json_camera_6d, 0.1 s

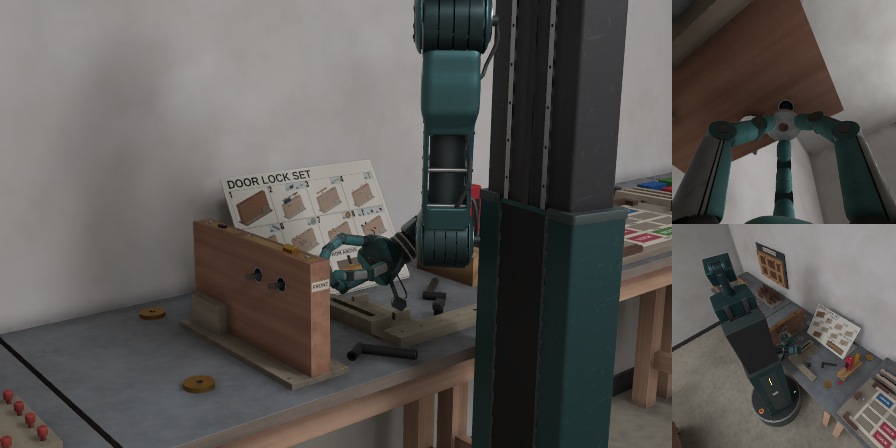R -8 85 1522, -79 17 -58, 28 -75 -60, 29, tips 0 -20 152, 20 12 152, -22 13 152. Base. Camera 592, 0 -97 -23
{"arm": {"position": [-0.008, 0.085, 1.522], "rotation": [0.542, 0.638, -0.548, 0.276, -0.750, -0.600], "gripper": 0.029, "thumb": [0.000, -0.020, 0.152], "index": [0.020, 0.012, 0.152], "middle": [-0.022, 0.013, 0.152]}, "base": [0.000, 0.000, 0.000]}

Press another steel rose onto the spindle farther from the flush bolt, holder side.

{"arm": {"position": [-0.011, 0.088, 1.517], "rotation": [0.535, 0.642, -0.549, 0.305, -0.753, -0.583], "gripper": 0.015, "thumb": [0.000, -0.010, 0.147], "index": [0.006, 0.004, 0.145], "middle": [-0.006, 0.004, 0.145]}, "base": [0.000, 0.000, 0.000]}
